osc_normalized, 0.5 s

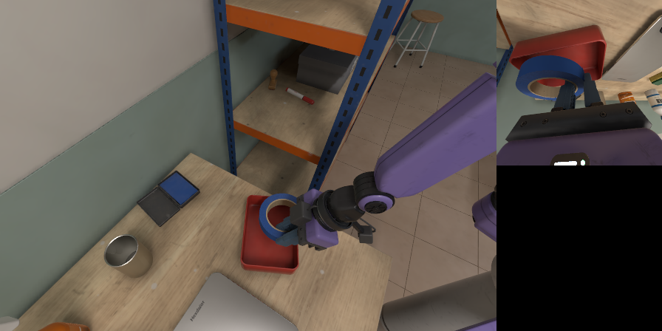R 218 406 94, 15 47 -87, -95 31 0, 20. Camera 53 523 572, 60 -14 -79, -23 -97 0

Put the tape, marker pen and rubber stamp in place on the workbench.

[0.043, 0.139, -0.309, 0.000, 0.000, 0.000, 1.00]
